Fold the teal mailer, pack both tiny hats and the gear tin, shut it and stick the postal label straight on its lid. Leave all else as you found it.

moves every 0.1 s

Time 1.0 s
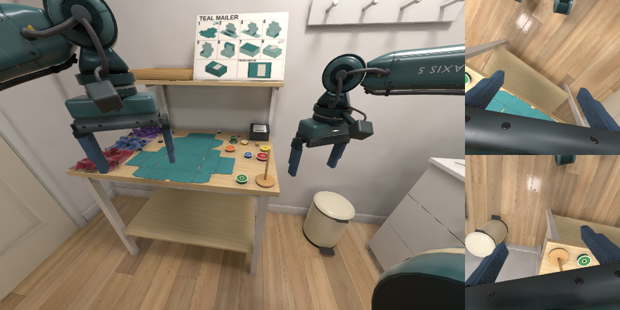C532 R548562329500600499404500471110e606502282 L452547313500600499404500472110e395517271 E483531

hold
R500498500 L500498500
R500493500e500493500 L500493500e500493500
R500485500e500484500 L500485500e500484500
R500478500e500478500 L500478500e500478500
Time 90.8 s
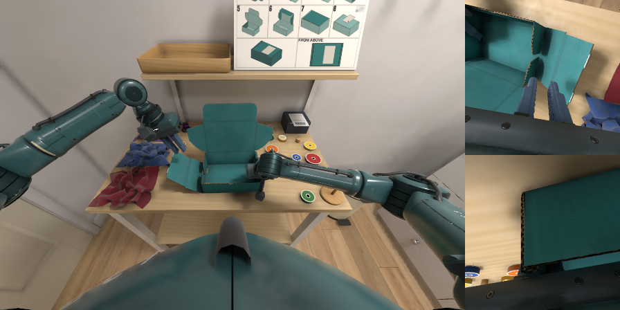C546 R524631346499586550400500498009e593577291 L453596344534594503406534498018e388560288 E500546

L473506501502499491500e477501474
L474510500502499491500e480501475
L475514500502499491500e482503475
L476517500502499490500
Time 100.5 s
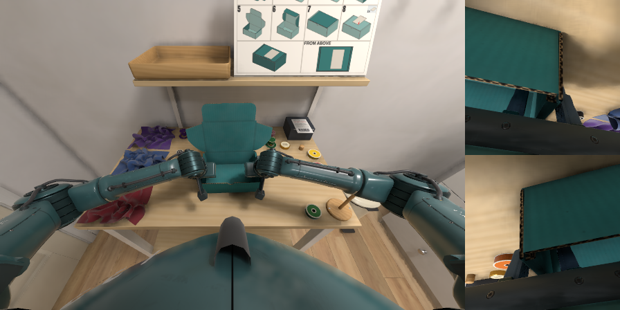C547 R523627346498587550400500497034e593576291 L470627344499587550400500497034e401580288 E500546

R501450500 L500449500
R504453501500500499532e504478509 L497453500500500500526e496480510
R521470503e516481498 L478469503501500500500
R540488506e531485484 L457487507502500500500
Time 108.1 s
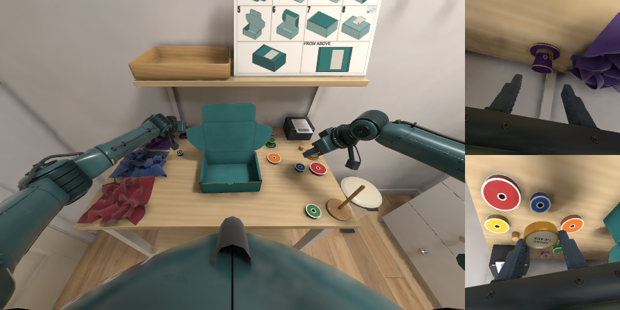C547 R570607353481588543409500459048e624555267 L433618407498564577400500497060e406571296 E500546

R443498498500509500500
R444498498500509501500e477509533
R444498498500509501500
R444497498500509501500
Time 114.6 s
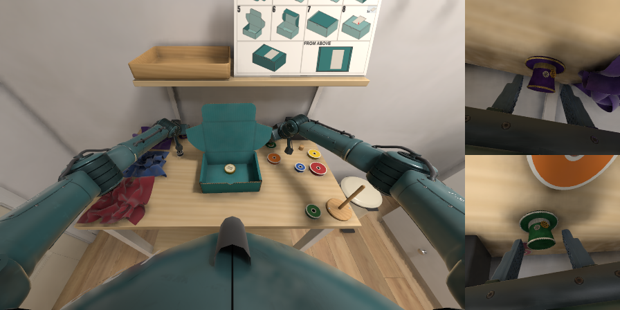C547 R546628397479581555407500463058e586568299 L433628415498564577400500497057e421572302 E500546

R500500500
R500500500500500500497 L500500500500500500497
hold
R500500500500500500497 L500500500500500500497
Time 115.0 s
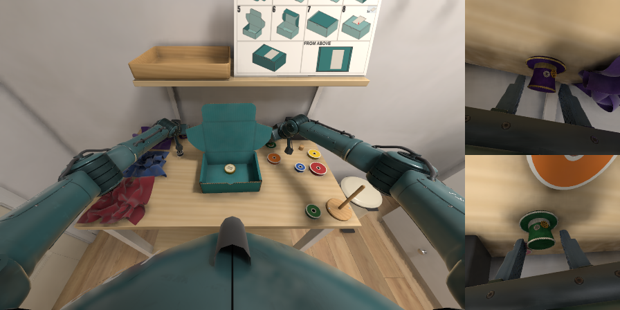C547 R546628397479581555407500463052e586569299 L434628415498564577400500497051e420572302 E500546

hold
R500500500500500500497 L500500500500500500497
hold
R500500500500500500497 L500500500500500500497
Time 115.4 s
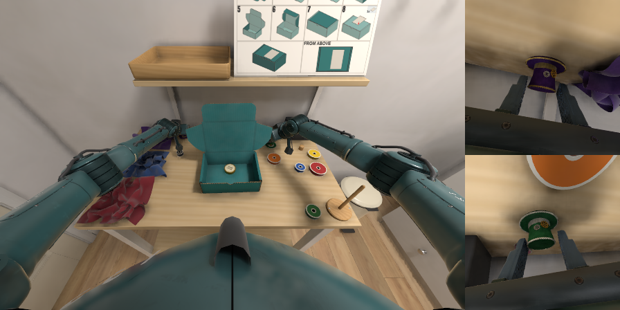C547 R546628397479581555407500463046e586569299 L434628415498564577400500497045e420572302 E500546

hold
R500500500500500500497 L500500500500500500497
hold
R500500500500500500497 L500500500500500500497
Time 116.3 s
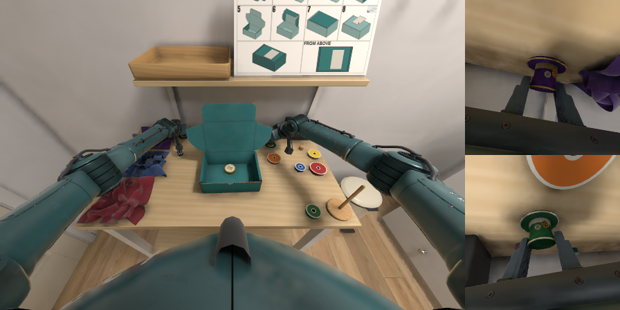C547 R546628397479581555407500463037e587568299 L434627415498564577400500497037e420572302 E500546

R501486498 L500486497
R503478494 L500477491
R505472490 L500472486
R505470488 L500470484
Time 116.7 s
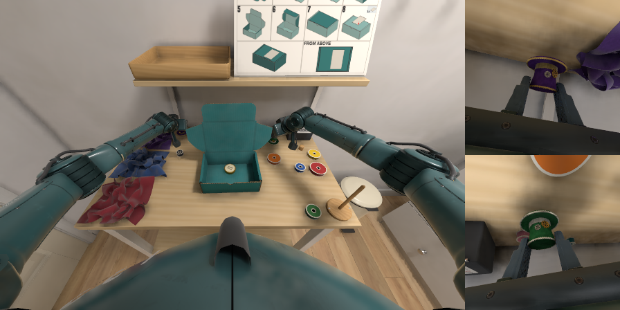C547 R548618394479581555407500463037e592565298 L434618411498564577400500497037e412571300 E500546

R504476490 L500476487
R502487495 L500487493
R500497499
hold
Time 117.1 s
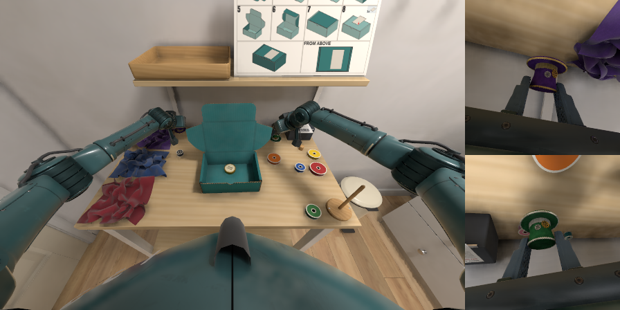C547 R548613392479581555407500463037e595563297 L434613408498564577400500497037e406570297 E500546

hold
R510497482e520496487
R520495464e537494474
R527493454e544493465
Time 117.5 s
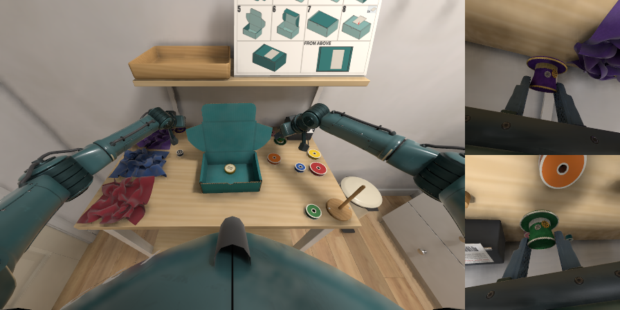C547 R553612383479581555407501463037e603562292 L434613409498564577400500497037e406570297 E500546

R526493454500500501500e540493463
R525493454500501501500e536491462 L500500500
R521493453499503501500
R509492453499505501500
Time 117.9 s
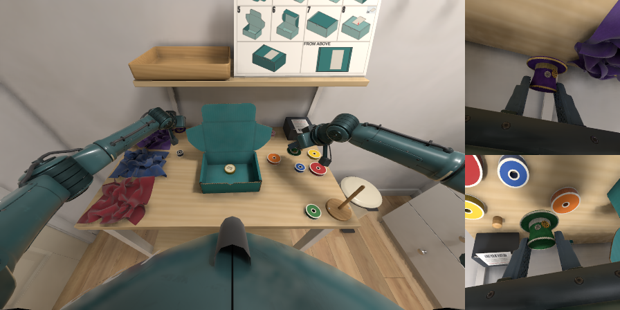C547 R563608364480581556406500466037e618558276 L434613409498564577400500497037e406570297 E500546

R494491456500506500500
R474491465500507500500
R460493475500507500500
R452494482500507501500
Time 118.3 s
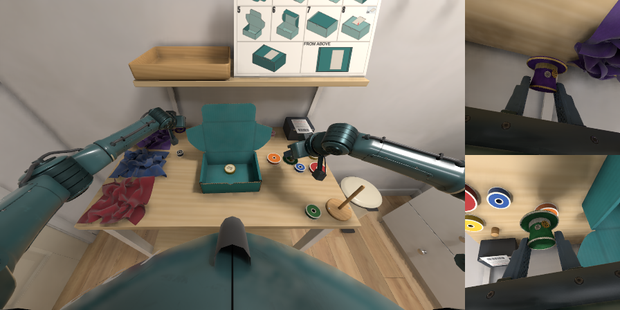C547 R551605350486581557403500476037e620559273 L434613409498564577400500497037e406570297 E500546

R450494486500508501500e474512532
R450494488500508500500e468511536
R450495489500507500500e462512536
R450495488500507500500e459512534
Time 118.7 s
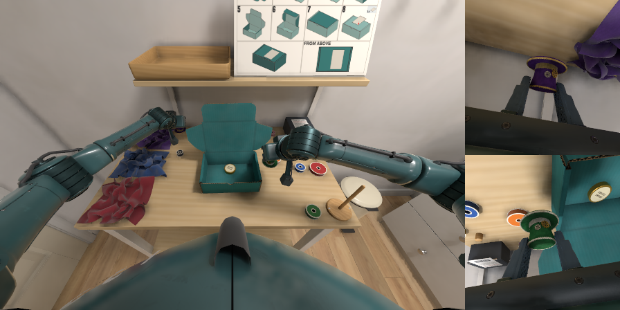C547 R531603345492581558401500486037e607564287 L434613409498564577400500497037e406570297 E500546

R450496488500507500500e454511533
R450498489500507500500e450511530 Le499497501
R452503491500507500500e451512524
R463517498e461512514
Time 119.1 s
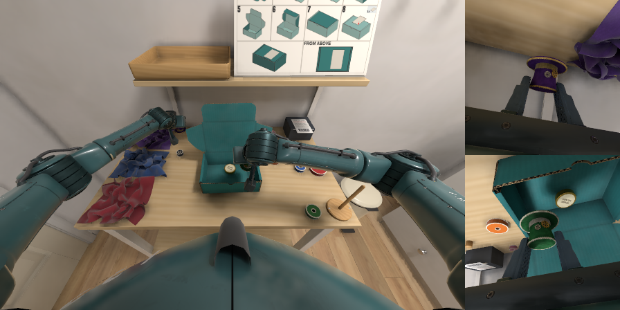C547 R511603341498581559400500497037e587569299 L434613409498564577400500497037e406569298 E500546

R476532505
R489537507
R497535505
R500533503
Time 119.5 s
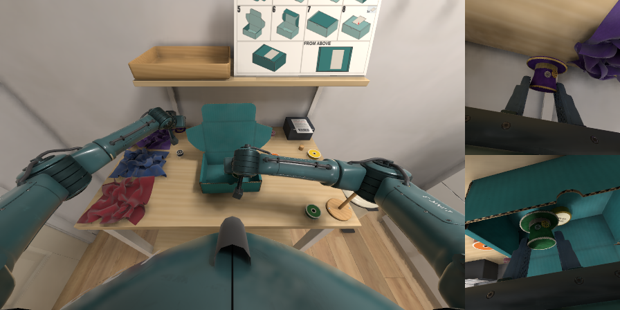C547 R506618344499581559400500497037e580575299 L434613409498564577400500497037e406569298 E500546

R501531503
R500523502
R500515501
R500508501
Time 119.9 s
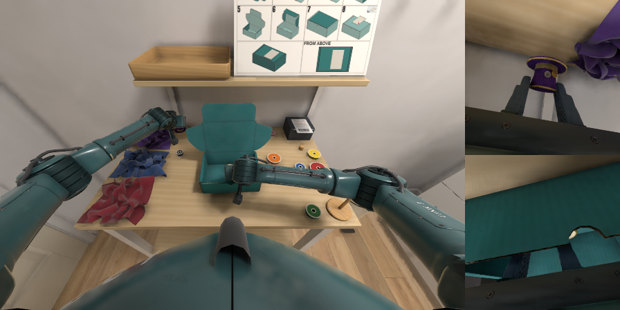C547 R506627345498581559400500497037e580579297 L434613409498564577400500497037e406569298 E500546

R501506501500500500518
hold
hold
hold
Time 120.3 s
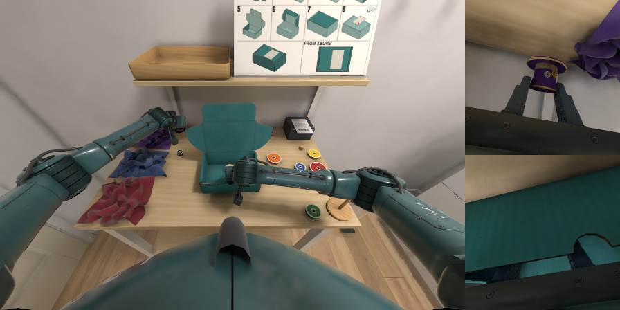C547 R506628345498581559400500497055e580580296 L434613409498564577400500497037e406569298 E500546

R500496499e500495503
R500479497
R500461494
R501449490
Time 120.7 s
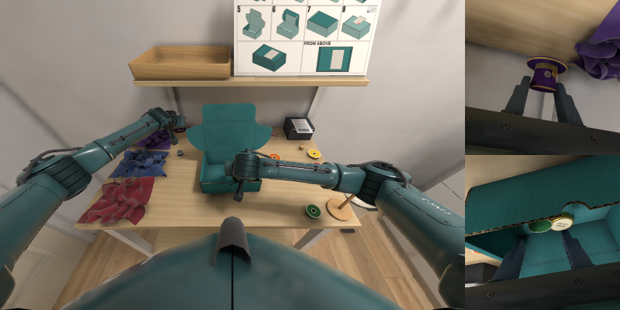C547 R506617343498581559400500497055e581576298 L434613409498564577400500497037e406569298 E500546

R501450488e501480510
R500467491
hold
R500499500
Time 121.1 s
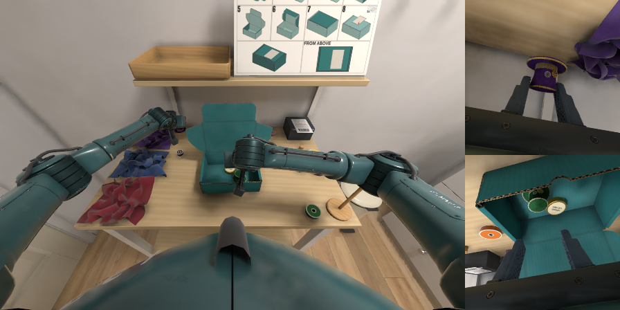C547 R506605340498581559400500497055e581571301 L434613409498564577400500497037e406569298 E500546

hold
R500500500
hold
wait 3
R510497501500497501497 L498497478
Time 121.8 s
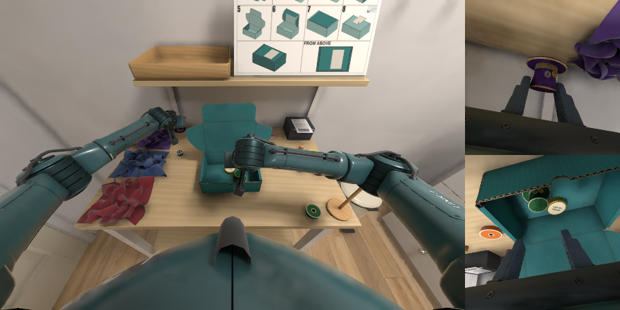C547 R507605340498581559400500496054e581571301 L434612408498564577400500497037e406569298 E500546

R521495503501492502500 L496495455
R526493504502487503497 L495493443
R525494503503484504500 L496493443e461498466
R525494504503482504497 L496494444499500500500e465494467
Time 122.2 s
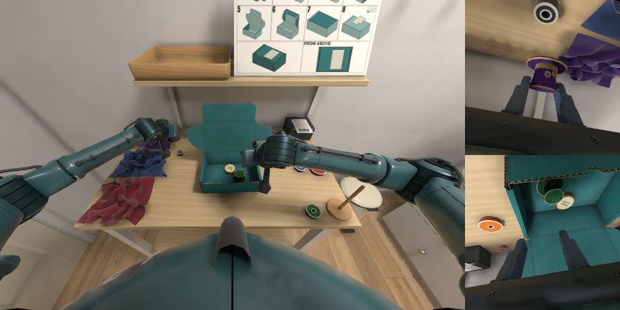C547 R517603341483578560403496477046e596568294 L432610385498564577400500497037e390570285 E500546

R525494503503481504500 L496494443498500500500e468493467
R525493503503481504497 L498495443497500500500e473492469
R525493503503482504500 L501494444496500500500e477490472
R525493503503482504497 L511493447496500500500e484492480
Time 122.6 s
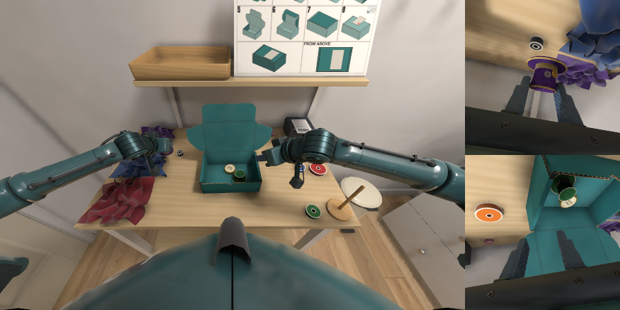C547 R527600343463574556413492452040e613562281 L432607362498567574400500497037e378567272 E500546

R525494504503481504500 L523493451496500500500
R524493507503481504500 L537493462496500500500
R523493510503482504500 L547493473495500500500
R520494515503482504500 L554494481495500500500
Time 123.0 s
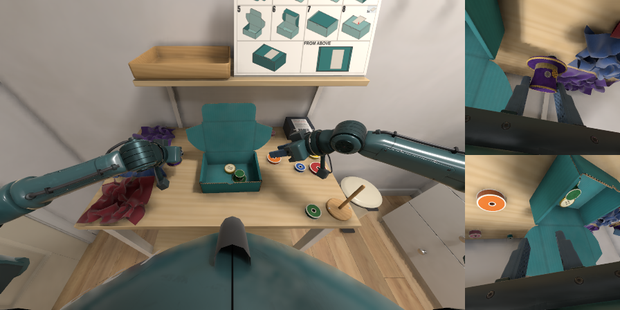C547 R537597346445569547429490431040e622555271 L447603347498571570400500497037e380569273 E500546

R517494519504482503500 L556494486496500500500e538516537
R512495522504481503500 L557494488496500500500e543514538
R507496523503481504500 L556494489496499500500e547512536
R502496524503481504500 L556497488496500499500e551511532
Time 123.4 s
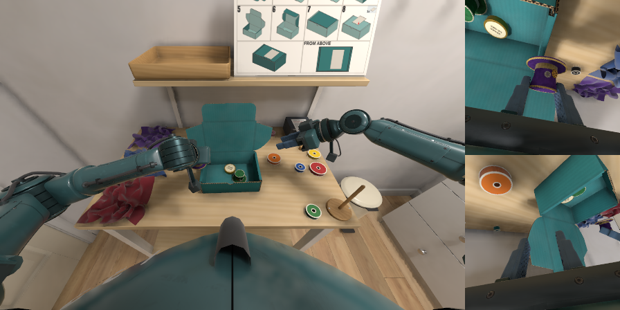C547 R542595355430563533450490414040e621556273 L471601342498575566400500497037e397575289 E500546

R500496525503482504500 L554501491497500499500e550510526
R499496526503485503500 L542517498498500500500
R500496525502489502500 L528531506499500500500
R500497516502494501500 L513538507
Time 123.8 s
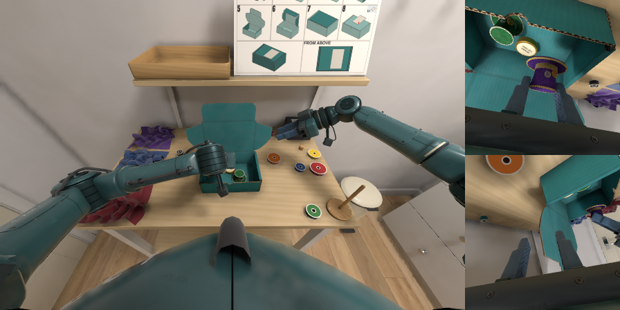C547 R542593366422558521468491406040e612560283 L486609342498577564400500497037e414580295 E500546

R499499506 L504535504
L499533503
L499532503e497507493
L499524502e499505495
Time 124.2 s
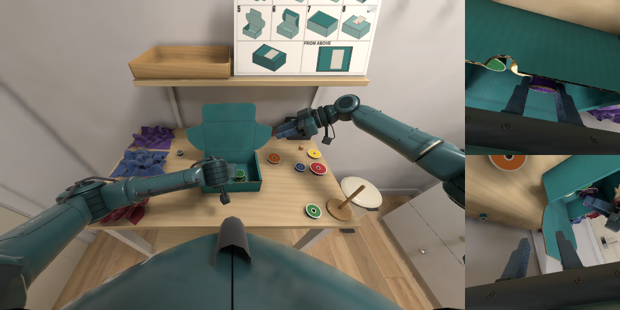C547 R541593366421558521469492405040e611560285 L487623343498577564400500497037e415585292 E500546

L500514501
L500508500
L500505501500500500518
L500503501
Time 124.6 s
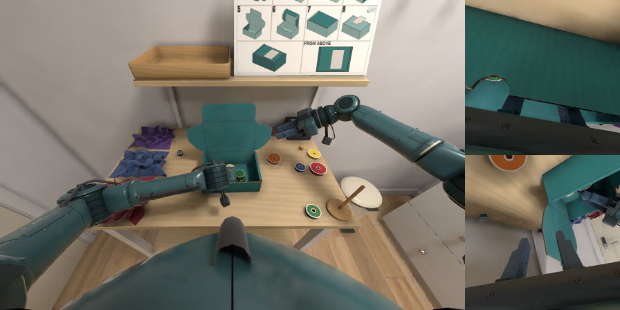C547 R541593366421558521469492405040e611560285 L486626344498577564400500497046e415586291 E500546

L500501500
hold
L500496499
L500480497
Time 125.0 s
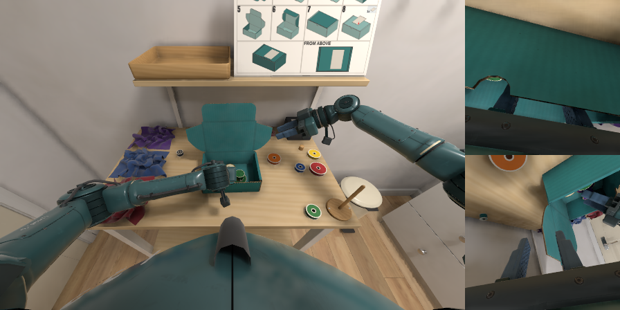C547 R541593366421558521469492405040e611560285 L486625343498577564400500497055e415586291 E500546

L500460494
L500448490e500483513
L499449488500501500497e499481513
L490465493500504500500
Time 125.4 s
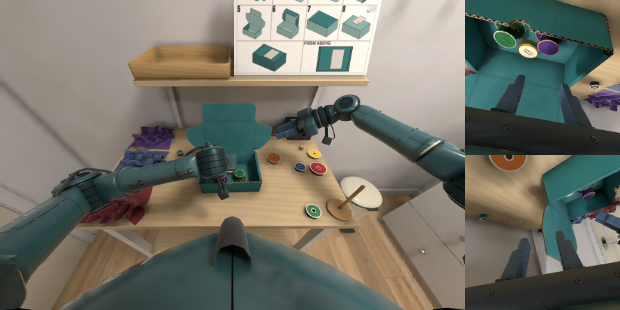C547 R541593366421558521469492405040e611560285 L486605339499576565400500498052e414581295 E500546

L479483499501507499497
L473494503501512498500
R500500500 L474495503502516497497
L475494502503518497500
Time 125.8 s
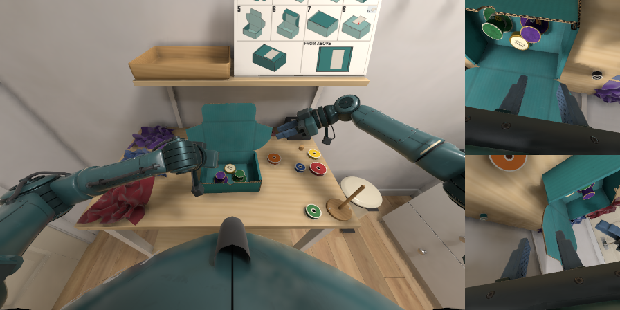C547 R542593366421558521469492405040e611560285 L476602340514575565401503517046e399576289 E500546

L475494501503519497497
L475494502502519497500
L475495502502519497500
L475494502502519497500
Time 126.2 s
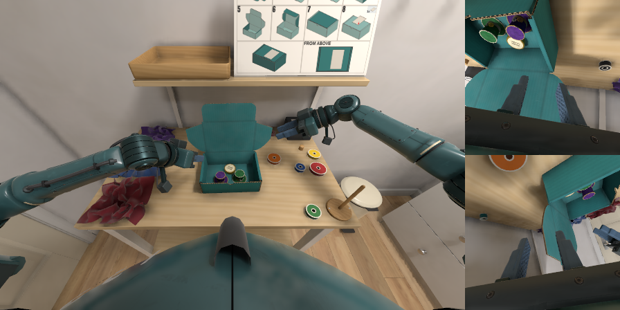C547 R542593366421558521469492405040e611560285 L466599341534572561410506543043e381568276 E500546

L474494502502519497500
L475493505503518497500
L477493508503518497503
L480493513503519497500
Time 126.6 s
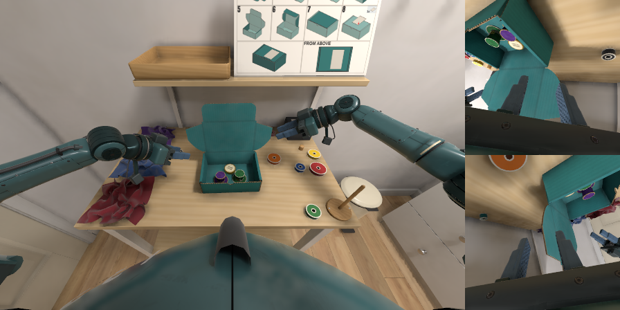C547 R542593366421558521469492405040e611560285 L456597343552568552425508565046e372559265 E500546

L482493518502519497497
L487495521502519497500
L492495523503519497500e507503514
L496496524503519497500
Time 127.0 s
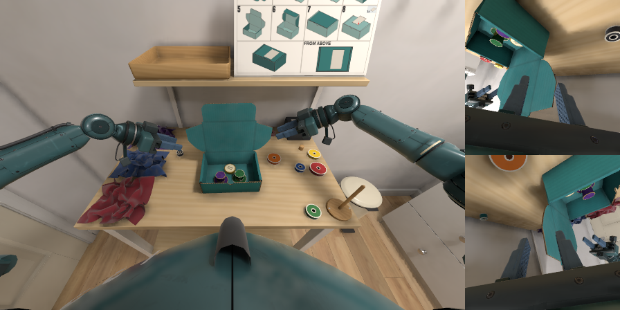C547 R542593366422558521469492405040e611560285 L450594352567563538445509583040e372558267 E500546

L498496525503518497500
L499496525502515497500
L499496524501511498500
L500497516501506499500
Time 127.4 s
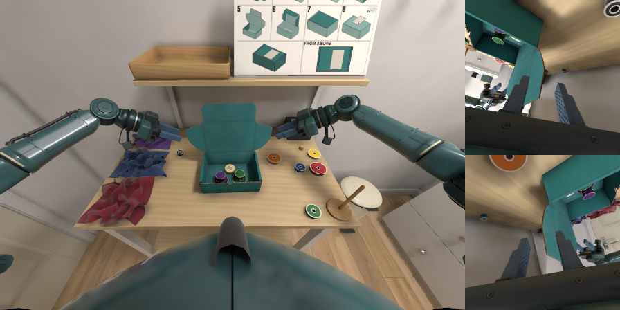C547 R542593366422558521469492405040e611560285 L450593363576560525463509592040e380562278 E500546

hold
hold
hold
L499501500
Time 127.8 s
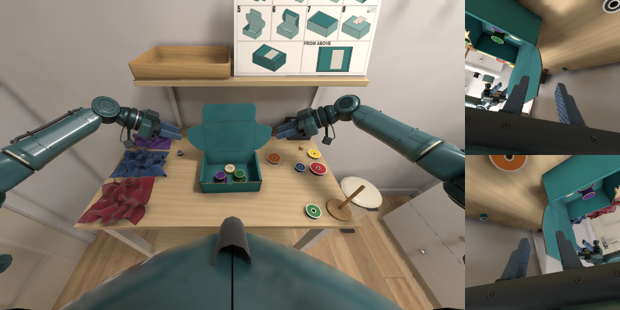C547 R542593366422558521469492405040e611560285 L450592363576559525463508593040e381562279 E500546

hold
R494500501499497501492 L506501501499503499492
R483500503498491502500 L518500504498509497500
R475500504498489503490 L525500505498512496486
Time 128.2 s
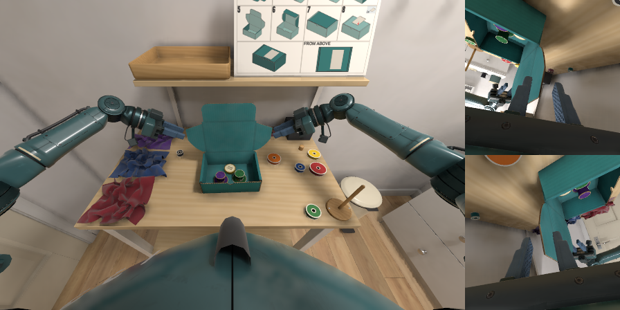C547 R537593367419557514476490403027e608561288 L454593364580558518471511595028e384563282 E500546

R476501502498491502500 L523500504499509497500
R484500500499495501500 L516500501500505499500
R493499499
hold
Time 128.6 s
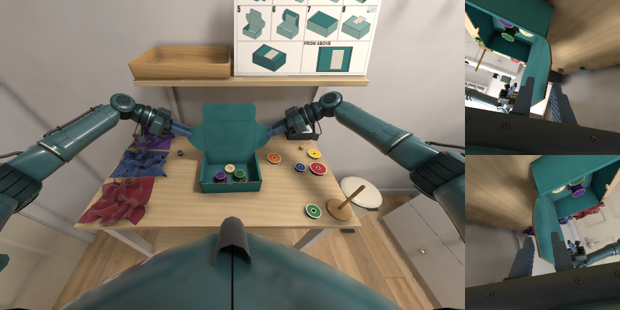C547 R532593367417556508483488402026e602562292 L460593365582556512478511597026e389565287 E500546

hold
R500500500500500500474 L500500500500500500474
hold
hold
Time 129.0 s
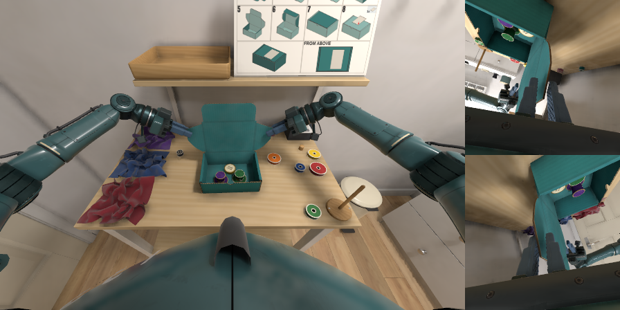C547 R532593367417556508483488402008e602562292 L460593365582556512478511597011e389565287 E500546

hold
hold
hold
R500499497500505499500e510494494 L500499498500495501500
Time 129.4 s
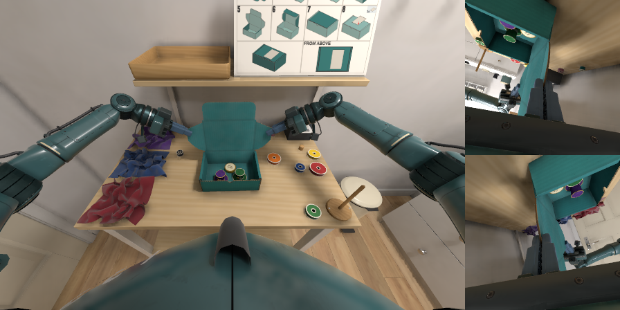C547 R531593367417555508482488402002e602562292 L460593365582557512478511597002e389565288 E500546

R499496492501512498500 L501496492500487502500
R498494489501518497500 L502494489500482502500e476490478
R498494491500520497500 L503495491500480502500
R497497495500520497500 L504497496499480503500
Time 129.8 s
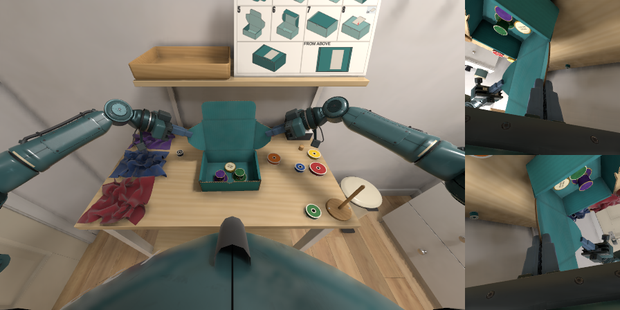C547 R531591364424558529458489410002e611559285 L461591361574558533453510588002e382562280 E500546

R497499497500519497500 L504499498499480503500
R496499497500519497500 L504499497499481503500
R495499497500519497500 L505499497500481503500
R495499498500519497500 L505500498499481503500
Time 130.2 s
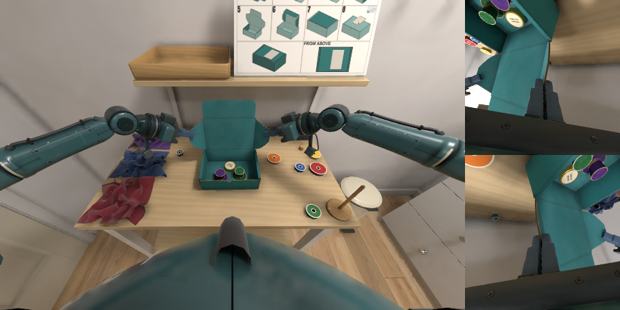C547 R529591362437561548434491425002e615554282 L463591360560561552430508571002e378558277 E500546

R494500498500519497500 L506500498499481503500
R493500499500519497500 L506501499499481503500
R493499499500519497500 L507500500500480503500
R493499501500519498500 L507501501500481502500
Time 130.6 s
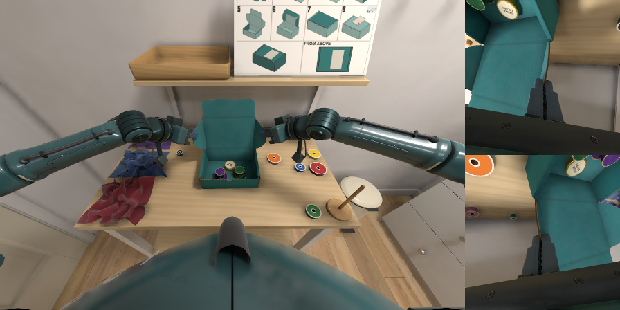C547 R526590362455563564416494447002e613554284 L465590359541562567412506548002e381559280 E500546

R492500501500519498500 L507501501499481502500
R492500501500519498500 L507501501499481503500
R492499502501520498500e478506519 L508500501500480503500
R492499502501520498500 L509501502500481503500
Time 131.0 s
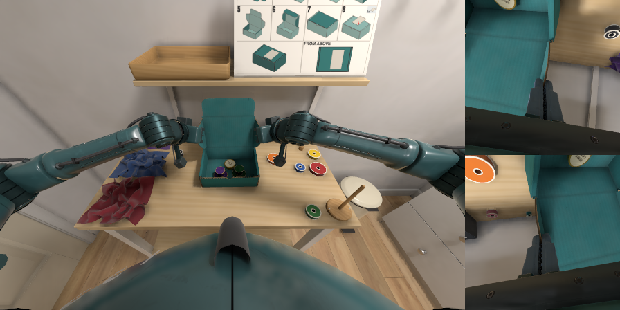C547 R523591362477564574404497473002e605558291 L468590360518563575402503521002e389564287 E500546

R492499503500519498500 L508501503499481502500
R492501503500519498500 L508503503499481502500e532504523
R492504504500519498500 L508505503499481503500
R493504503501515499500 L507505502499486503500
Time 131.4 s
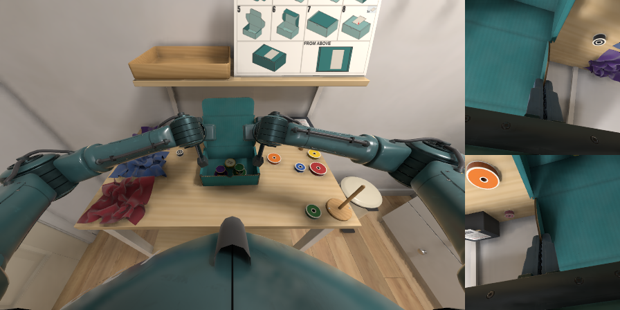C547 R520592363501564576400501501002e592561299 L471591361495564577400500493002e402567296 E500546

R496502501500507500500 L504503501499493502500
hold
hold
hold
R500505493501500501507 L501507492502501500507
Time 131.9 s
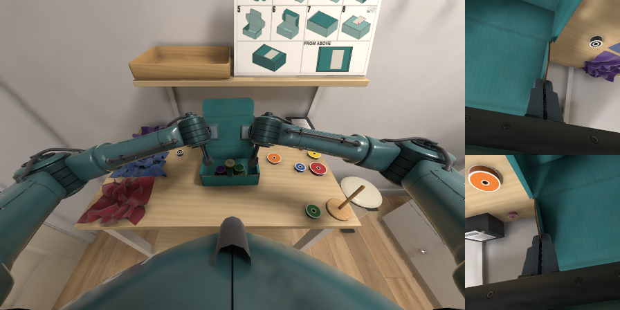C547 R520592363504565576400501504002e589561301 L472591362492564576401500489002e406568298 E500546

R500509485502500501500 L501512485504501500500
R500513480502499502507 L501516481508501500500
R499514482503499502507e507508493 L500518481510500500507
R499516483503499502500e506507494 L500521482511500500500
